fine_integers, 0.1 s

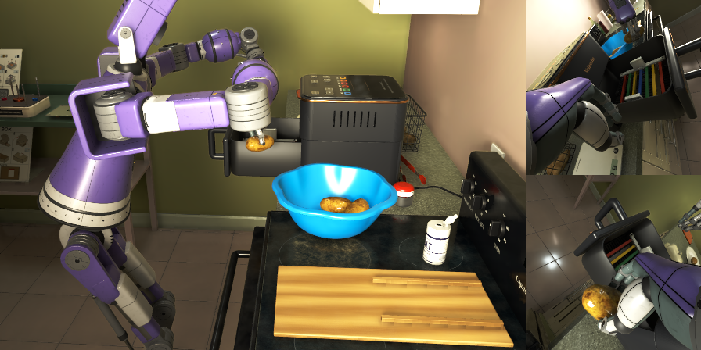R 410 38 175, 25 -26 -93, -6 96 -28, 47, tips 15 14 125, 24 76 125, 6 77 125, -10 42 56. L 481 422 205, 10 -7 -99, -29 95 -9, 17, tips 15 -31 124, 24 -63 125, 7 -63 125, -10 -40 66. Base. Camera 208 -1348 693, 14 90 -41, 99 -15 0
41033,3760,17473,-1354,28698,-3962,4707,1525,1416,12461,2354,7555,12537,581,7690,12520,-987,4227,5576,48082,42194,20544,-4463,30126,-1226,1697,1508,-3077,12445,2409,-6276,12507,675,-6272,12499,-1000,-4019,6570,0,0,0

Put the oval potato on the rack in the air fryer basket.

41122,9973,18113,-1502,28659,-3161,3226,1544,2870,12252,2344,6816,12436,559,6847,12313,-984,4189,5653,48094,42205,20550,-4462,30122,-1236,1698,1438,-3039,12447,2413,-6279,12505,677,-6327,12508,-1004,-4082,6511,12,-13,-1
